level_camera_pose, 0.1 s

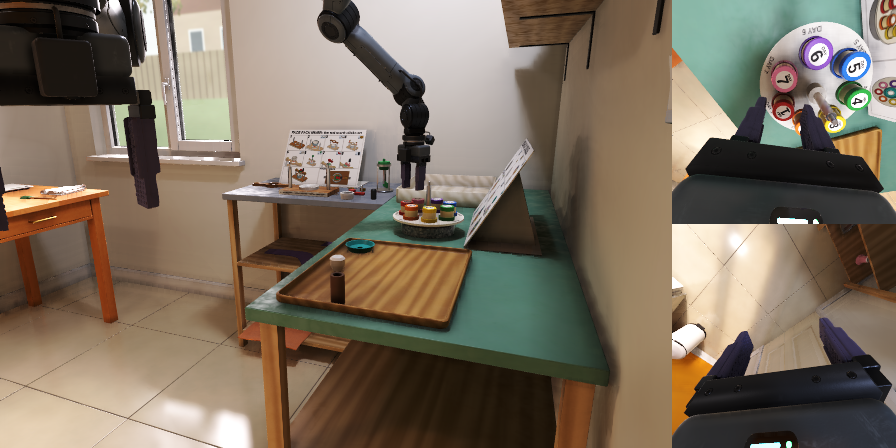R -204 68 340, 0 100 0, 76 0 65, 94. L 233 236 1346, 0 100 1, 57 0 -82, 48. Base. Camera 374, 0 26 97, 100 2 0
R449517335500600500576500565094 L558559587500600501557500418048 B500500500

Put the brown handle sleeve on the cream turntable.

L549558577500600500552500414049
